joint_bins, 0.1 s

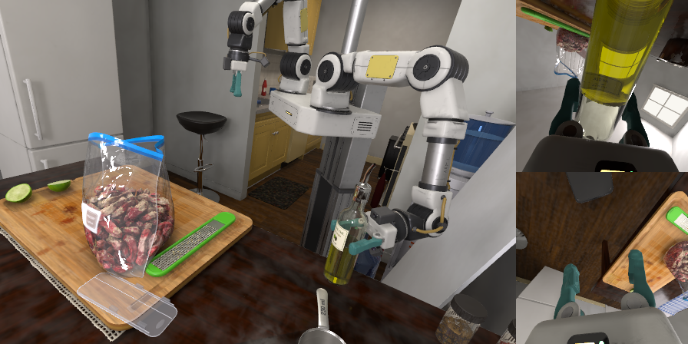R joints -27 11 13 116 -3 53 41, 337 48 327, 0 0 -100, 0 100 0, 72. L joints 108 76 5 91 -110 -79 14, 167 546 120, 98 0 -17, 0 100 0, 60. Torso joints 881. Camera 483 935 432, -26 -88 -39, -97 23 12

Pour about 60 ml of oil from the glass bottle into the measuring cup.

128 128 128 128 128 128 128 255 128 121 128 134 129 128 129 180 128
